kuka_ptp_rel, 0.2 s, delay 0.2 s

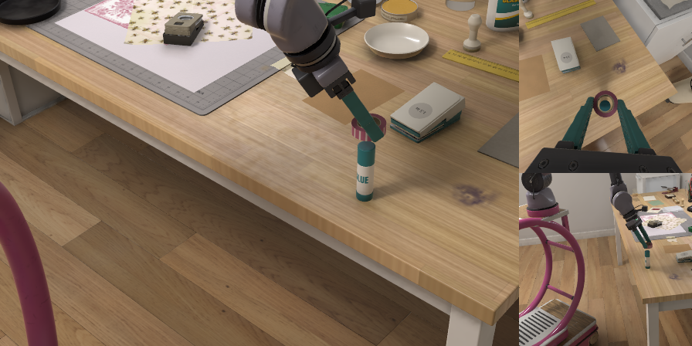R joints 62 49 -19 117 138 22 38, 358 -696 133, 12 -49 -86, -97 -23 0, 43. Camera -574 -547 778, 79 0 -61, -3 -100 -5

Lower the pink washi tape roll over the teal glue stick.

PTP_REL {A1 -0.10, A2 0.12, A3 -0.08, A4 0.02, A5 0.08, A6 0.15, A7 -0.07}
GRIP(38.6)
